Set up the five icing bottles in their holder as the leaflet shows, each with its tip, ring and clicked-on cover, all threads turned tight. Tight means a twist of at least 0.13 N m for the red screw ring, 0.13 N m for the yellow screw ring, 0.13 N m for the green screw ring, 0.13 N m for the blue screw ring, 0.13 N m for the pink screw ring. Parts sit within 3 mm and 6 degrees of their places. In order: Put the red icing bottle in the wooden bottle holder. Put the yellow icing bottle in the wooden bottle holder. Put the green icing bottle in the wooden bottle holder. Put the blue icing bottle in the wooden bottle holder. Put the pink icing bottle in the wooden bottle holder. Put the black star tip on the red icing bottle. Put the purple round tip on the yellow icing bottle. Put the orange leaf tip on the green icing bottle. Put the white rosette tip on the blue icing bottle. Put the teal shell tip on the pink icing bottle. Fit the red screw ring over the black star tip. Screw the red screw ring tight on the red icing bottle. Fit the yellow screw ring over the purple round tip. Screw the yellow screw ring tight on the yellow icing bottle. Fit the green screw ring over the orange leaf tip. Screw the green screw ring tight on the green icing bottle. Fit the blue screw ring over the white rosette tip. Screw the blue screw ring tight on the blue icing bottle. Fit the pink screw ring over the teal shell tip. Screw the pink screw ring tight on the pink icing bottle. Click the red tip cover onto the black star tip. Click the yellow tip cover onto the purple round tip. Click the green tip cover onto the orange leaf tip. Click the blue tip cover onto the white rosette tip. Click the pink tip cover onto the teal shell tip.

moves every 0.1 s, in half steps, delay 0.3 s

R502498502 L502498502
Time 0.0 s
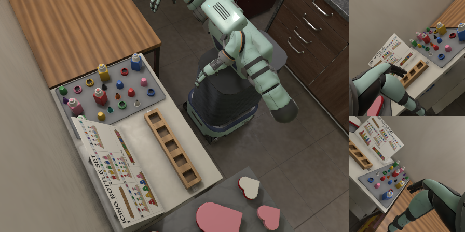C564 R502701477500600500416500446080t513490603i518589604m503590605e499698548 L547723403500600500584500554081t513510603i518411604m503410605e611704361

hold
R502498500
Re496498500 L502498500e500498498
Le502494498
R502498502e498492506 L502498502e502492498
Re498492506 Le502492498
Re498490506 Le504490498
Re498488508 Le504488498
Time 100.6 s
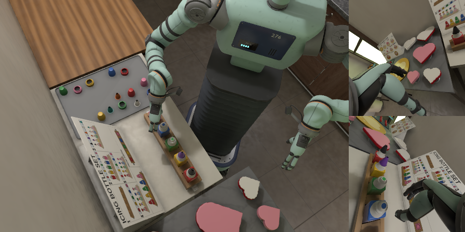C564 R495748365500600500477499403037t512514604i518564605m503564605e493731456 L614723327500600500530500595081t513510603i518411604m503410605e694660346

R434528572e516474571
R434532572e514472563
R434530572e513472555
R436530572e513476547
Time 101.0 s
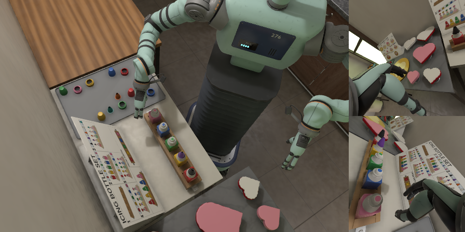C564 R480752381500600500477500403037t512514604i518564605m503564605e492724476 L614723327500600500530500595081t513510603i518411604m503410605e694660346

R436530572e510476539
R436530570e508480530
R440530564500500500500e507484522
R455530549
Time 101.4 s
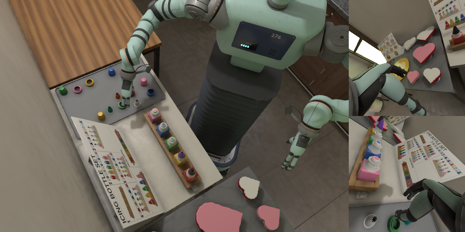C564 R465760397500600500477500403037t512514604i518564605m503564605e495717488 L614723327500600500530500595081t513510603i518411604m503410605e694660346

R472528534
R487516517
hold
R502498502
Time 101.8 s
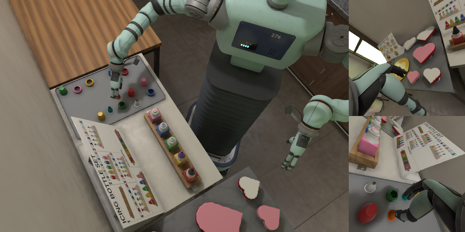C564 R453767411501600499477499403037t512514604i518564605m503564605e497714493 L614723327500600500530500595081t513510603i518411604m503410605e694660346

hold
hold
hold
hold
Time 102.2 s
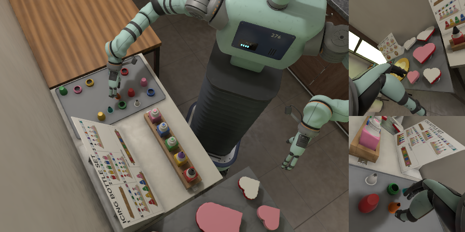C564 R451770413500600500477500403037t512514604i518564605m503564605e497714493 L614723327500600500530500595081t513510603i518411604m503410605e694660346

hold
hold
hold
R502496498
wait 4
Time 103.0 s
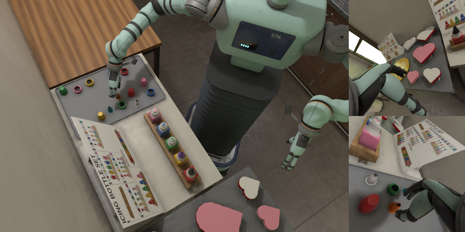C564 R451770413500600500477500403037t512514604i518564605m503564605e497714493 L614723327500600500530500595081t513510603i518411604m503410605e694660346

hold
R500514502
R500532502
R502536500
R502534498
R500524500502500500500
R500512502
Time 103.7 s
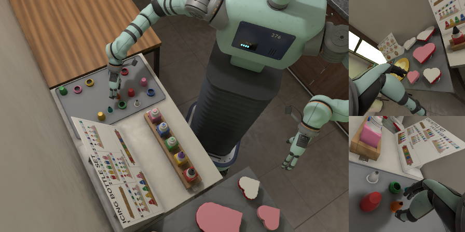C564 R451772413500600500477500403037t512514604i518564605m503564605e498716492 L614723327500600500530500595081t513510603i518411604m503410605e694660346

hold
hold
hold
Rt501506500i500495500m500495500
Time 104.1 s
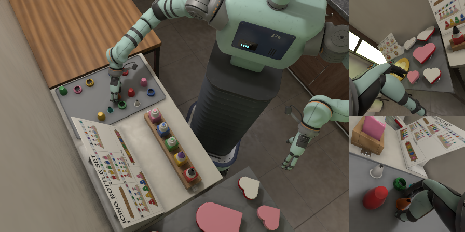C564 R451779413500600500477501403037t512514604i518564605m503564605e499718490 L614723327500600500530500595081t513510603i518411604m503410605e694660346

Rt501511500i500490500m500490500
R502498500t500512500i500489500m500489500
Rt500502500i500499500m501500500
Rt500505498i500497499m500499499
Rt501509497i499495498m500498499
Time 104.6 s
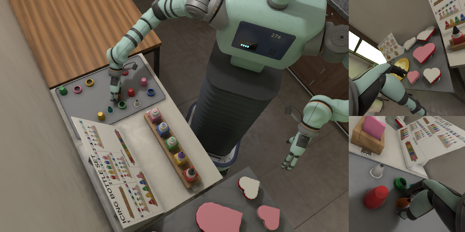C564 R451780413500600501477501403023t513521604i518557605m503558605e499718490 L614723327500600500530500595081t513510603i518411604m503410605e694660346

R502482500t501510497i499493498
R506454496t500504499i500496499m500498500e497488510
R519440483
R540444464t500504499
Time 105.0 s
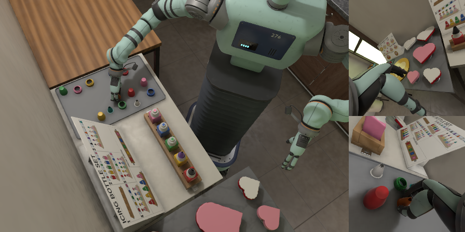C564 R451779413500600501477501403017t513526603i518555605m503556604e499719490 L614723327500600500530500595081t513510603i518411604m503410605e694660346

R557448446t501506499i499495499
R568452436t501507498m500498499
R572454434t501508498e496522470
R572454432i500494499m500497499
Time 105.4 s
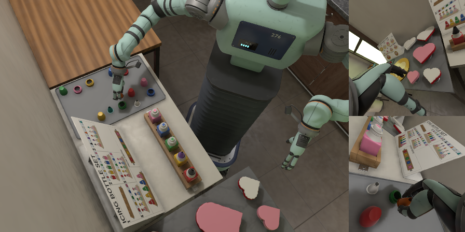C564 R455769408500600501477501403017t513525603i518555605m503556605e498716492 L614723327500600500530500595081t513510603i518411604m503410605e694660346

R572452432
R572452432
R572456432e486530433
R572462432
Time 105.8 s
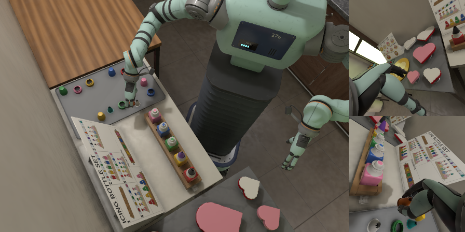C564 R473758392500600501477501403016t513526603i518555605m503555605e496720486 L614723327500600500530500595081t513510603i518411604m503410605e694660346

R576470429
R578478427
R578482427
R578484429e528534402
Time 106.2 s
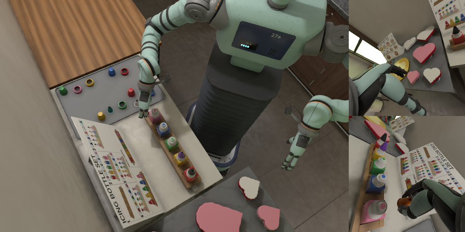C564 R489750376500600501477501403016t513526603i518554605m503555605e492726471 L614723327500600500530500595081t513510603i518411604m503410605e694660346

R572488434
R566494440
R549506455
R527522476
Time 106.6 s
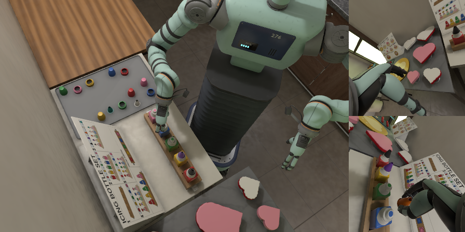C564 R504747361500600501477501403016t513526603i518554605m503555605e495733449 L614723327500600500530500595081t513510603i518411604m503410605e694660346

R511524491
Rt500506499
Rt500505500i500496499
Rt500505499
